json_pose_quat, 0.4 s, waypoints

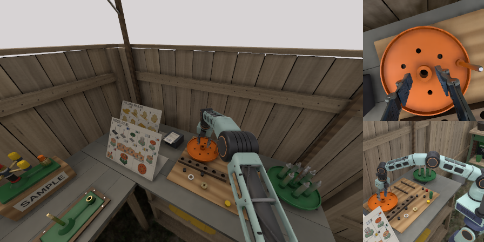R 583 469 88, 15 5 -99, 21 -98 -2, 56. Base. Camera -12 191 727, 64 52 -57, 63 -77 0
{"arm": {"position": [0.583, 0.469, 0.088], "rotation": [0.016, -0.991, -0.104, -0.080], "gripper": 0.056}, "base": [0.000, 0.000, 0.000]}

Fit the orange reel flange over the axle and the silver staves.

{"arm": {"position": [0.582, 0.469, 0.058], "rotation": [0.017, -0.991, -0.104, -0.079]}}
